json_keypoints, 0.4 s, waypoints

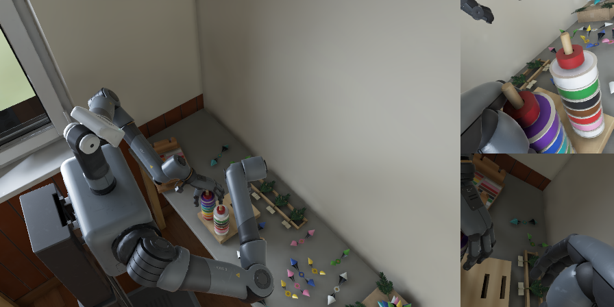R 506 28 267, 0 -14 -99, 35 93 -13, 43, tips 16 17 123, 26 76 125, 6 77 124, -15 77 121. L 384 113 124, -6 -24 -97, -95 32 -2, 78, tips 17 1 124, 28 -94 125, 6 -94 125, -17 -94 121. Camera 68 -662 1479, 29 55 -78, 88 -48 -1
{"right": {"points": [506.2, 44.4, 385.8, 495.4, -1.6, 271.0, 517.2, 57.1, 262.8], "thumb": [16.4, 16.8, 123.0], "index": [26.2, 75.9, 124.5], "middle": [5.6, 77.0, 124.2], "ring": [-15.3, 76.8, 121.0]}, "left": {"points": [391.8, 141.1, 240.2, 338.0, 128.6, 123.0, 430.5, 96.8, 124.8], "thumb": [17.0, 0.7, 123.8], "index": [27.8, -93.7, 124.9], "middle": [5.6, -93.6, 124.6], "ring": [-16.8, -94.1, 121.2]}}

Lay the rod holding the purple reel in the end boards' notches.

{"right": {"points": [506.3, 44.3, 385.8, 495.4, -1.6, 271.0, 517.2, 56.9, 262.8], "thumb": [15.7, 16.8, 123.0], "index": [26.4, 76.0, 124.5], "middle": [5.6, 77.4, 124.1], "ring": [-15.2, 76.0, 121.0]}, "left": {"points": [398.3, 159.3, 251.5, 344.4, 146.9, 134.3, 437.1, 115.1, 136.0], "thumb": [16.8, 1.0, 124.0], "index": [28.1, -93.6, 124.9], "middle": [5.6, -93.8, 124.6], "ring": [-16.5, -94.0, 121.3]}}
